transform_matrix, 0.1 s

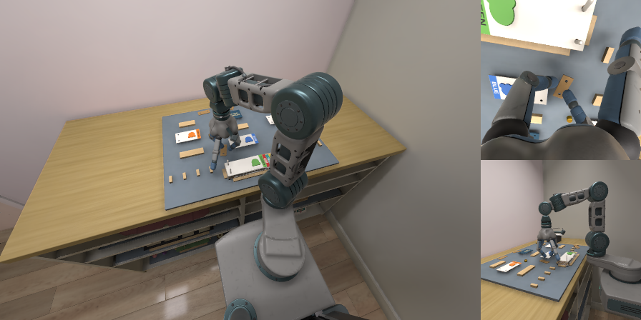R 479 67 1014, -1 -1 -100, 58 81 -1, 19, tips 0 -20 157, 121 0 140, 0 18 156, -122 0 140. Base. Head -17 53. Camera 11 142 1545, 58 -17 -80, -29 -96 0
matrix: -0.813 0.582 -0.010 0.479 0.582 0.813 -0.006 0.067 0.004 -0.011 -1.000 1.014; gripper: 0.019; thumb: 0.000 -0.020 0.157; index: 0.121 0.000 0.140; middle: 0.000 0.018 0.156; ring: -0.122 0.000 0.140
base: 0.000 0.000 0.000
head: -0.290 0.927

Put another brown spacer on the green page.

matrix: -0.886 0.463 0.002 0.497 0.463 0.886 -0.001 0.074 -0.002 0.000 -1.000 1.005; gripper: 0.018; thumb: 0.000 -0.019 0.157; middle: 0.000 0.017 0.156; ring: -0.122 0.000 0.139
